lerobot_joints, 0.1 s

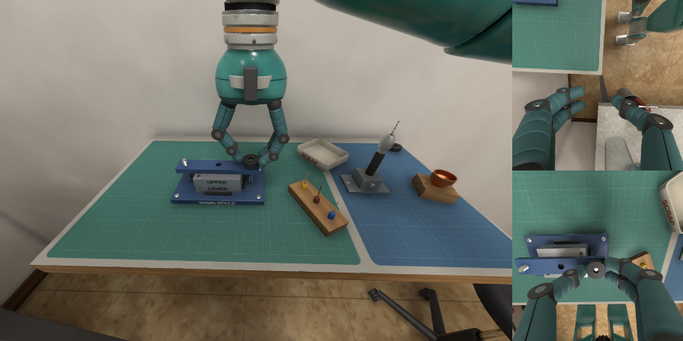R joints 71 22 -53 91 64 -104 163, 430 6 76, -2 0 -100, 1 -100 0, 25, tips 0 -24 146, 12 18 146, -12 18 146. L joints 106 97 -109 139 -90 66 -122, 296 308 131, 0 0 -100, -100 3 0, 38, tips 0 28 145, 12 -27 147, -12 -27 147. Torso joints 478. Base. Head 0 40. Camera 193 0 240, 76 0 -64, 0 -100 0
{"right_j1.pos": 71.0, "right_j2.pos": 21.6, "right_j3.pos": -53.2, "right_j4.pos": 91.1, "right_j5.pos": 64.4, "right_j6.pos": -104.5, "right_j7.pos": 163.0, "right_grip.pos": 20, "right_thumb_x.pos": 0.0, "right_thumb_y.pos": -24.1, "right_thumb_z.pos": 145.8, "right_index_x.pos": 11.5, "right_index_y.pos": 18.2, "right_index_z.pos": 146.3, "right_middle_x.pos": -11.5, "right_middle_y.pos": 18.0, "right_middle_z.pos": 146.1, "left_j1.pos": 106.4, "left_j2.pos": 97.1, "left_j3.pos": -109.2, "left_j4.pos": 139.1, "left_j5.pos": -90.0, "left_j6.pos": 66.1, "left_j7.pos": -121.6, "left_grip.pos": 30, "left_thumb_x.pos": 0.0, "left_thumb_y.pos": 28.4, "left_thumb_z.pos": 145.0, "left_index_x.pos": 11.5, "left_index_y.pos": -26.9, "left_index_z.pos": 146.5, "left_middle_x.pos": -11.5, "left_middle_y.pos": -26.9, "left_middle_z.pos": 146.7, "t1.pos": 477.6, "forward.pos": 0.0, "left.pos": 0.0, "turn_left.pos": 0.0, "pan.pos": 0.0, "tilt.pos": 40.2}

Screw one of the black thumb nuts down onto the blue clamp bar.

{"right_j1.pos": 71.5, "right_j2.pos": 21.7, "right_j3.pos": -52.8, "right_j4.pos": 91.4, "right_j5.pos": 64.9, "right_j6.pos": -105.1, "right_j7.pos": 163.0, "right_grip.pos": 29, "right_thumb_x.pos": 0.0, "right_thumb_y.pos": -30.1, "right_thumb_z.pos": 144.8, "right_index_x.pos": 11.5, "right_index_y.pos": 26.2, "right_index_z.pos": 146.3, "right_middle_x.pos": -11.5, "right_middle_y.pos": 27.0, "right_middle_z.pos": 146.1, "left_j1.pos": 106.3, "left_j2.pos": 97.0, "left_j3.pos": -109.2, "left_j4.pos": 139.1, "left_j5.pos": -90.0, "left_j6.pos": 66.0, "left_j7.pos": -121.6, "left_grip.pos": 30, "left_thumb_x.pos": 0.0, "left_thumb_y.pos": 28.1, "left_thumb_z.pos": 145.0, "left_index_x.pos": 11.5, "left_index_y.pos": -27.0, "left_index_z.pos": 146.4, "left_middle_x.pos": -11.5, "left_middle_y.pos": -26.9, "left_middle_z.pos": 146.6, "t1.pos": 477.6, "forward.pos": 0.1, "left.pos": 0.0, "turn_left.pos": 0.0, "pan.pos": -0.1, "tilt.pos": 40.1}
